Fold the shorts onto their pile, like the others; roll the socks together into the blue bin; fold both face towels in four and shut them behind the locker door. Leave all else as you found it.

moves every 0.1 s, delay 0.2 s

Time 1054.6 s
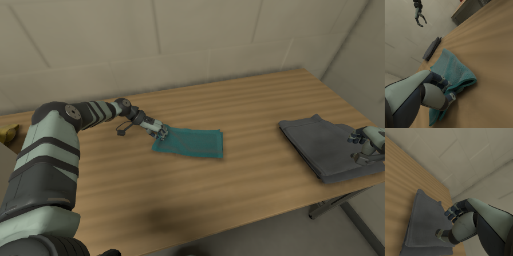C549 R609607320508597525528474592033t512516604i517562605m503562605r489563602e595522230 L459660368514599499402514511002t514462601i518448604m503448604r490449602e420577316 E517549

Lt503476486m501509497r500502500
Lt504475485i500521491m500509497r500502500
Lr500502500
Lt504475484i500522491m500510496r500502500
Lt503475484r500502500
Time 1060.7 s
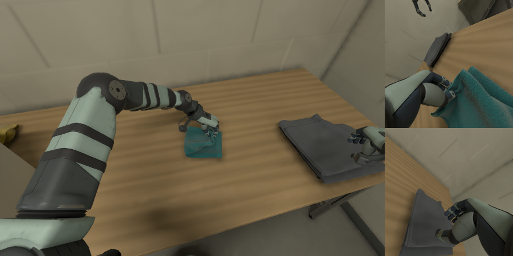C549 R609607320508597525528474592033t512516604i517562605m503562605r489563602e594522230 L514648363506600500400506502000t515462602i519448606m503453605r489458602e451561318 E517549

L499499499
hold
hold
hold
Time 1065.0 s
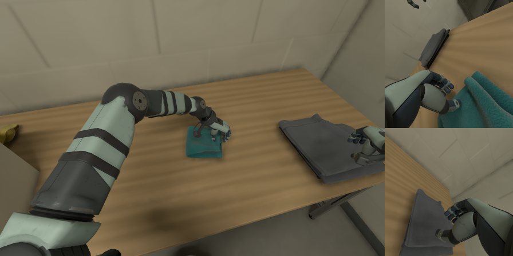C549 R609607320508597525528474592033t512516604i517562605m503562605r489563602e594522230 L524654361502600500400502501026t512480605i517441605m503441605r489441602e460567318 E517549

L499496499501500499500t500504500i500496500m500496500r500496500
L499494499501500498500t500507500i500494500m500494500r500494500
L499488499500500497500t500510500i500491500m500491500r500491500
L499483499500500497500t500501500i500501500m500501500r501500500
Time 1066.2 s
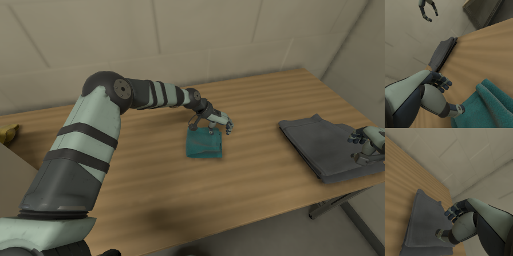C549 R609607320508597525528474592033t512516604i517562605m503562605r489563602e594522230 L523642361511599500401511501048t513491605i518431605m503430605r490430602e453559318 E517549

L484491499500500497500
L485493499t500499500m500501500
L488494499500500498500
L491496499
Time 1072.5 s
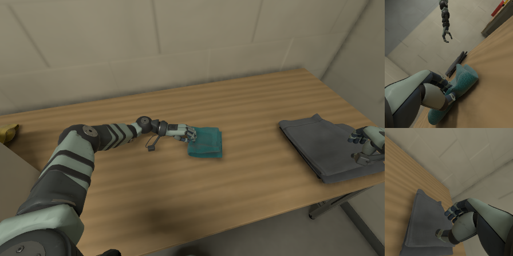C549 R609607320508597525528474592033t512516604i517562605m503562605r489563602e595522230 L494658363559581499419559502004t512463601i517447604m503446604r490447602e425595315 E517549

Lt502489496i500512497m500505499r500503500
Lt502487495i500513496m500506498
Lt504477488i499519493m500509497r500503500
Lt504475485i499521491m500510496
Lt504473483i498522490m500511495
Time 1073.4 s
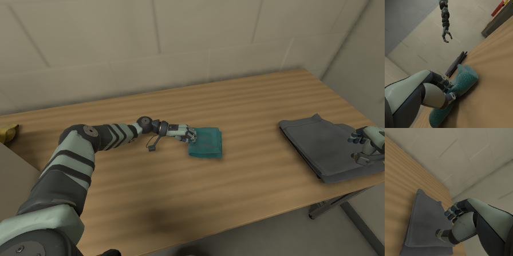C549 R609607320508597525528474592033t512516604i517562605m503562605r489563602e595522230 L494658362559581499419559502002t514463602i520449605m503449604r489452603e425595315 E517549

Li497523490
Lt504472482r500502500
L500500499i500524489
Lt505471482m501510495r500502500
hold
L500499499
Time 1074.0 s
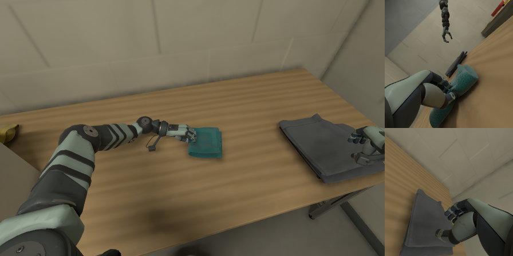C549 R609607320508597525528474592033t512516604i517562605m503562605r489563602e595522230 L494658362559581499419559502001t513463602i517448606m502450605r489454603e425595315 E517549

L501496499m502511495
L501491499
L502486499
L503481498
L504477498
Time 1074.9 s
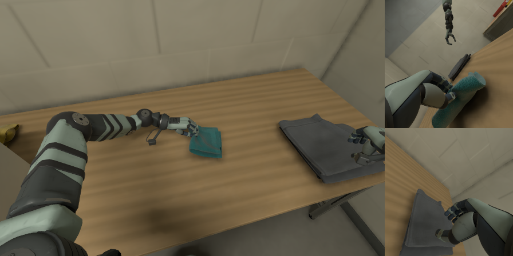C549 R609607320508597525528474592033t512516604i517562605m503562605r489563602e595522230 L497646362559581499419559502001t513463602i517448606m503450605r489454603e423585316 E517549

L511477498500500501500
L512477499500500502500
L512478499
L511477498500499501500
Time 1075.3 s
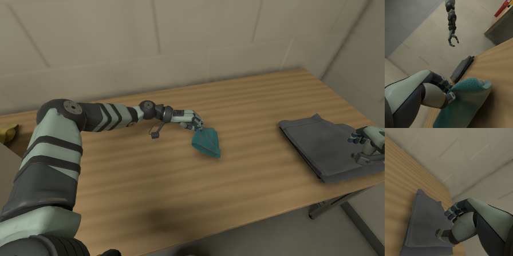C549 R609607320508597525528474592033t512516604i517562605m503562605r489563602e595522230 L501637362557582499418557502001t513463602i517448606m503450605r489454603e423576317 E517549

L510477498500497501500e499482497
L509477498500495501500e496482496
L508477498500494501500
L508476498500494501500
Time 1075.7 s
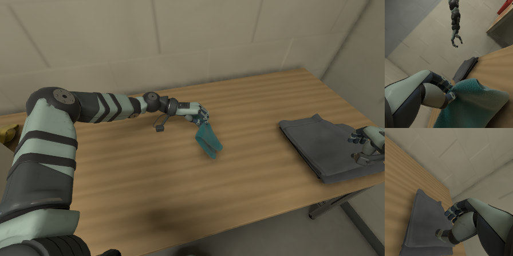C549 R609607320508597525528474592033t512516604i517562605m503562605r489563602e594522230 L506627362556583500417556499001t513463602i518448606m503450605r489454603e423568316 E517549

L509477498500494501500
L508479498500495501500
L507481499500495501500
L505484499501496501500
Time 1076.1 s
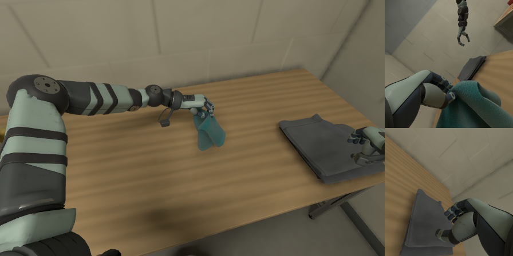C549 R609607320508597525528474592033t512516604i517562605m503562605r489563602e595522230 L510618362554584505416554491001t513463602i518448606m503450605r489454603e422559314 E517549

L503489498500497501500
L501494498
hold
Lr500501499
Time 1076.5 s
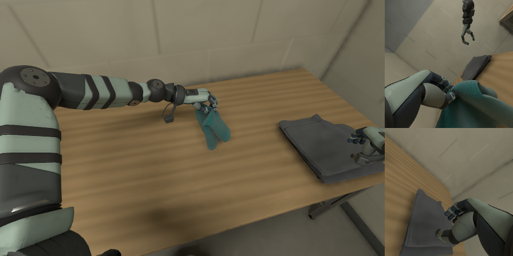C549 R609607320508597525528474592033t512516604i517562605m503562605r489563602e595522230 L512612362552585508416553487002t513463602i518449606m503450605r489454603e422554312 E517549

hold
hold
hold
hold
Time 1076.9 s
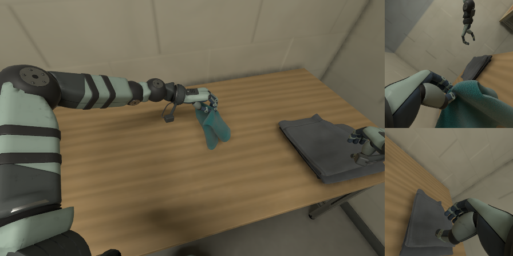C549 R609607320508597525528474592033t512516604i517562605m503562605r489563602e595522230 L512612362552585508416553487002t513463602i518449606m503450605r489455602e422553312 E517549

hold
hold
hold
hold
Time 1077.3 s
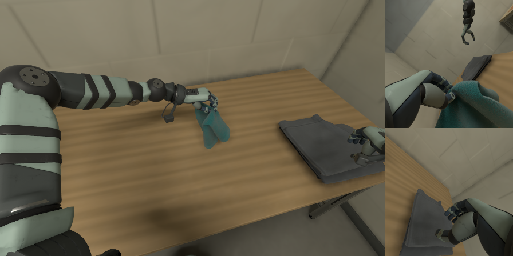C549 R609607320508597525528474592033t512516604i517562605m503562605r489563602e595522230 L512612362552585508416553487002t513463602i518449606m503450605r489455602e422553312 E517549

hold
hold
hold
hold
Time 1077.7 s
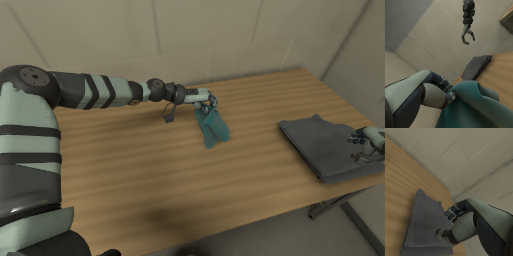C549 R609607320508597525528474592033t512516604i517562605m503562605r489563602e595522230 L512612362552585508416553487002t513463602i518449606m503450605r489455602e422553312 E517549

hold
hold
hold
hold
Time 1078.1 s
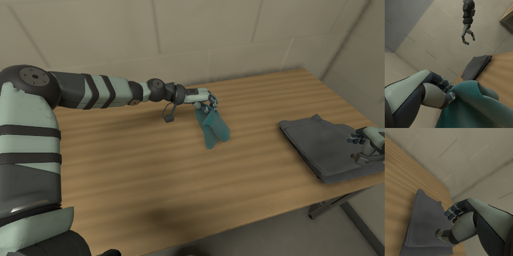C549 R609607320508597525528474592033t512516604i517562605m503562605r489563602e595522230 L512612362552585508416553487002t513463602i518449606m503450605r489455602e422553312 E517549

hold
hold
hold
hold
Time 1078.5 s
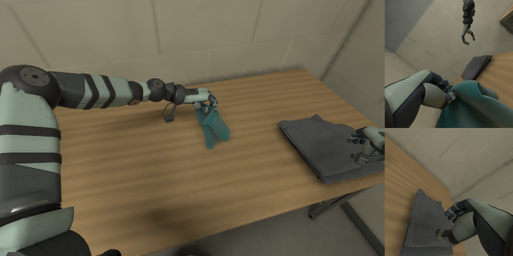C549 R609607320508597525528474592033t512516604i517562605m503562605r489563602e595522230 L512612362552585508416553487002t513463602i518449606m503450605r489455602e422553312 E517549

hold
hold
hold
hold
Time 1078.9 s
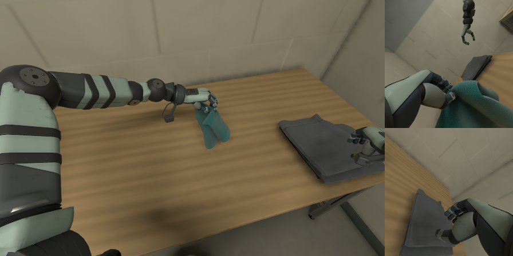C549 R609607320508597525528474592033t512516604i517562605m503562605r489563602e595522230 L512612362552585508416553487002t513463602i518449606m503450605r489455602e422553312 E517549

L497498499501498500500
L493497498501496499500
L489495496500494499500
L485494496500492499500
L483494496501490498500
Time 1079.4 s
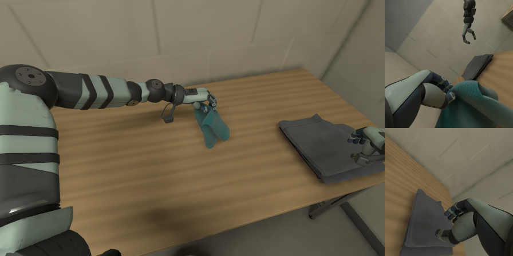C549 R609607320508597525528474592033t512516604i517562605m503562605r489563602e595522230 L511612362553584510417554485002t513463602i518449606m503450605r489455602e420553311 E517549

L481495496501489498500
L480495496501489498500
L481494496501489498500
L480495495500489498500i499524489
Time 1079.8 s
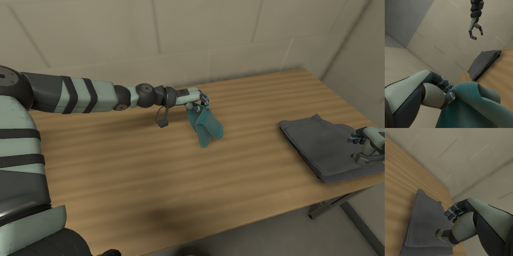C549 R609607320508597525528474592033t512516604i517562605m503562605r489563602e595522230 L504610361553583518421556474002t512463602i518449606m503449605r489454602e413550307 E517549

L479495495500489498500
L479495496501490498500
L479496496502490498500
L479496496502489498500
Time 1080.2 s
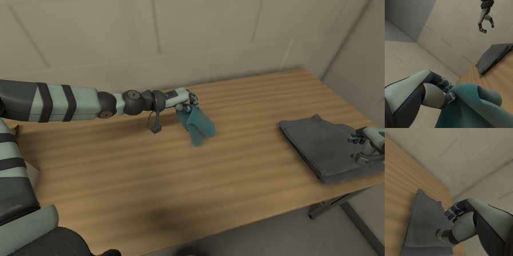C549 R609607320508597525528474592033t512516604i517562605m503562605r489563602e595522230 L495608359551581527428558462002t512463602i518449606m503449605r489454602e404550301 E517549

L478496496501489498500r501502500
L477496496501489499500
L478496496502489499500e480513483
L480497496502490498500r500502499e481516484
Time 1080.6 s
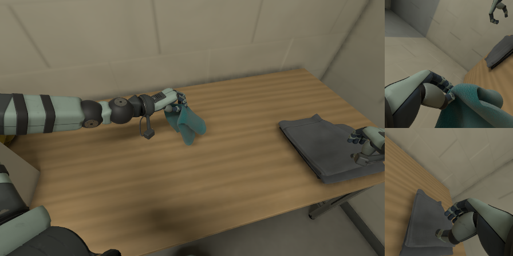C549 R609607320508597525528474592033t512516604i517562605m503562605r489563602e595522230 L486606359549579537437561452002t511463602i518449606m503449605r489454603e395552294 E517549

L481498496501491498500e486512486
L485498497501493499500e490508489
L490498498501495500500e492508492
L495499498500497500500e496505496
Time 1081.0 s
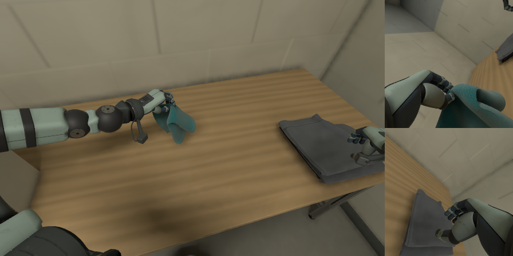C549 R609607320508597525528474592033t512516604i517562605m503562605r489563602e595522230 L477605358545577546446564445002t511463602i518449606m503449605r489454603e387557286 E517549

Le500501500
hold
hold
hold
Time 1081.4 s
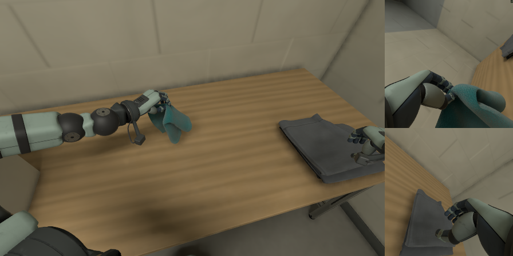C549 R609607320508597525528474592033t512516604i517562605m503562605r489563602e595522230 L474605358542577548449564443002t511463602i518449606m503449605r489453603e385560284 E517549

hold
B498500502
B496499504
L499498498 B494499506
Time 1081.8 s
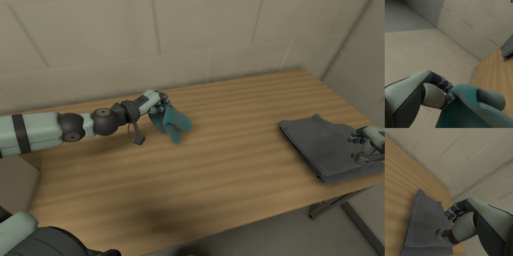C549 R609607320508597525528474592033t512516604i517562605m503562605r489563602e595522230 L474605358542577548449564443002t511463602i518449606m503449605r489453603e385560284 E517549

B492499507
B491499508
B491499508
B490499509
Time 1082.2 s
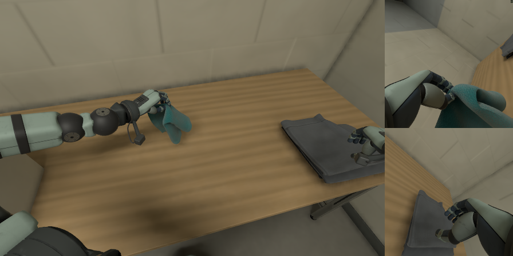C549 R609607320508597525528474592033t512516604i517562605m503562605r489563602e595522230 L474604357542577548449564443002t511463602i518449606m503449605r489453603e384560283 E517549

B490499509
B491499508
B493499506
B495500505
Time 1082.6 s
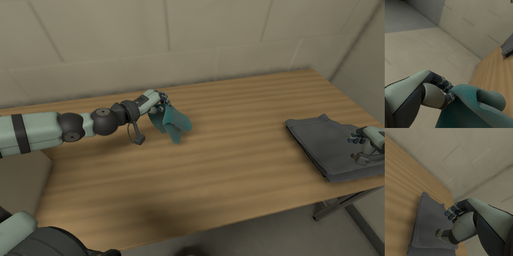C549 R609607320508597525528474592033t512516604i517562605m503562605r489563602e595522230 L474605358542577548449564443002t511463602i518449606m503449606r489453603e384560283 E517549

B496500504
hold
hold
hold
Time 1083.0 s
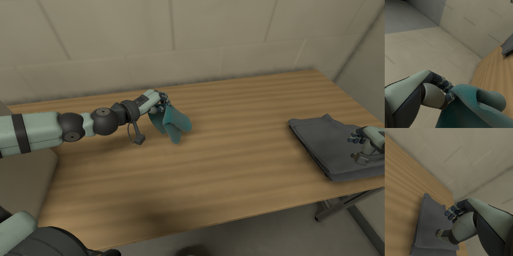C549 R609607320508597525528474592033t512516604i517562605m503562605r489563602e595522231 L474605358542577548449564443002t510463602i518449606m503449606r489453603e385560284 E517549

B499500501
hold
B498500502
hold
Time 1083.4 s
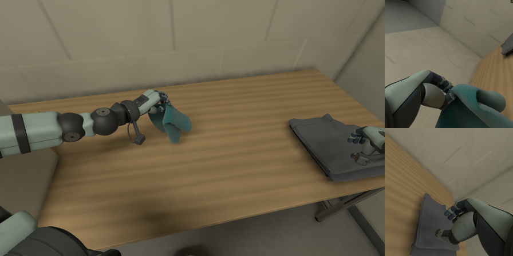C549 R609607320508597525528474592033t512516604i517562605m503562605r489563602e595522230 L474605358542577548449564442002t510463602i518449606m503449606r489453603e384560284 E517549

B498499502
B497499502
B497500503
B497500503
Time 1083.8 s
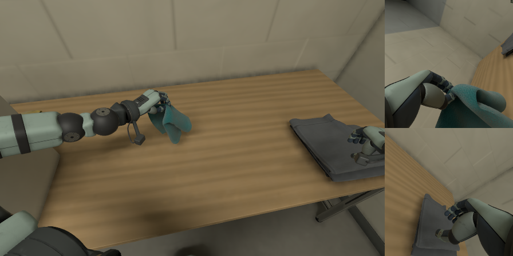C549 R609607320508597525528474592033t512516604i517562605m503562605r489563602e595522230 L474604358543577548449564443002t510463602i518449606m503449606r489453603e385560284 E517549

B497500503
B496500504
B496499504
B495499504
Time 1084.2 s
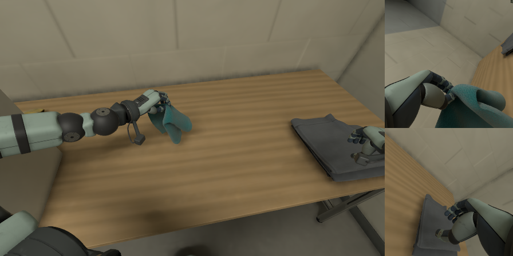C549 R609607320508597525528474592033t512516604i517562605m503562605r489563602e595522230 L474605358542577548449564443002t510463602i518449606m503449606r489453603e385560284 E517549

B495500504
B495500504
B496499504
B495499505
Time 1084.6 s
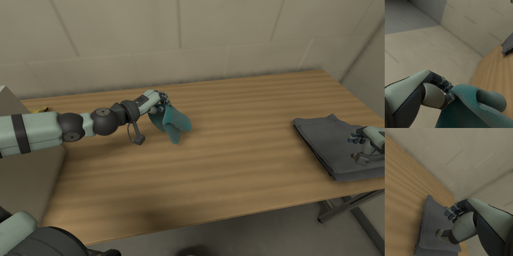C549 R609607320508597525528474592033t512516604i517562605m503562605r489563602e595522230 L474604358542577548449564443002t510463602i518449606m503449606r489453603e384560284 E517549

B495500505
B495500505
B495499505
B494499505
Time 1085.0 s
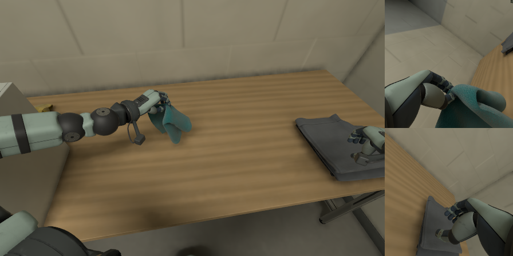C549 R609607320508597525528474592033t512516604i517562605m503562605r489563602e595522230 L474605358542577548449564442002t510463602i518449606m503449606r489453603e384560284 E517549

B494499505
B495500505
B495500505
B495500505
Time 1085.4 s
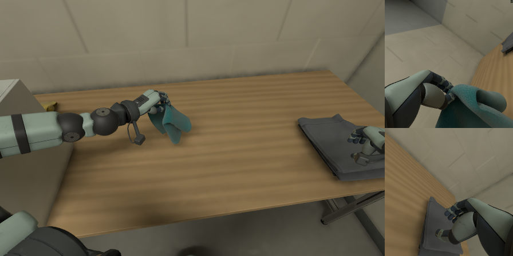C549 R609607320508597525528474592033t512516604i517562605m503562605r489563602e595522230 L474605357542577548449564443002t510463602i518449606m503449606r489453603e384560284 E517549

B495499505
B495499505
B494499504
B495500504
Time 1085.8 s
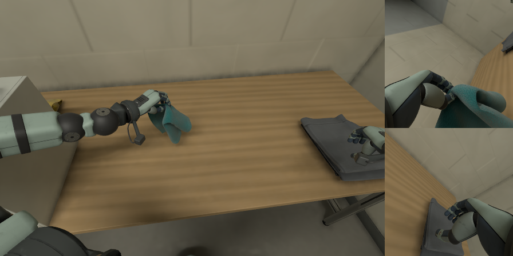C549 R609607320508597525528474592033t512516604i517562605m503562605r489563602e595522230 L474605358542577548449564443002t510463602i518449606m503449606r489453603e385560284 E517549

B495500504
B495499505
B495499504
B496500504
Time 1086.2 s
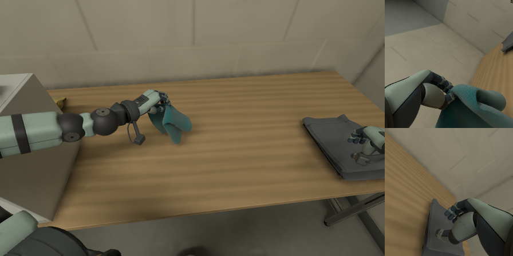C549 R609607320508597525528474592033t512516604i517562605m503562605r489563602e595522230 L474604358542577548449564443002t510463602i518449606m503449606r489453603e384560284 E517549

B497500503
B497500503
B496499503
B496499503
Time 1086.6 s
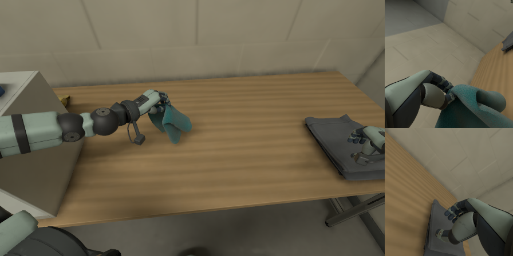C549 R609607320508597525528474592033t512516604i517562605m503562605r489563602e595522230 L474604358542577548449564443002t510463602i518449606m503449606r489453603e384560284 E517549

B497500503
B498500502
B498500502
hold
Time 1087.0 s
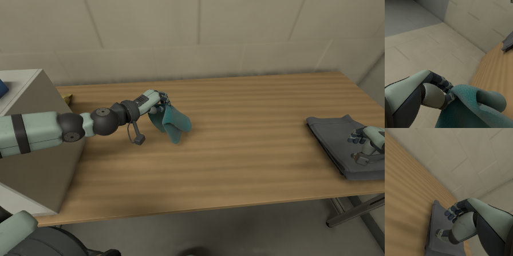C549 R609607320508597525528474592033t512516604i517562605m503562605r489563602e595522230 L474604358542577548449564443002t510463602i518449606m503449606r489453603e384560284 E517549

B499500502
hold
B499500501
hold
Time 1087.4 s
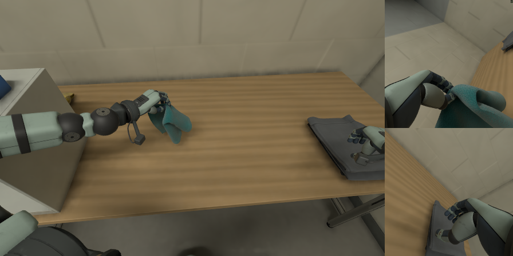C549 R609607320508597525528474592033t512516604i517562605m503562605r489563602e595522230 L474605358542577548449564443002t510463602i518449606m503449606r489453603e385560284 E517549

B495499504
B485498513
B472497525
B461495536
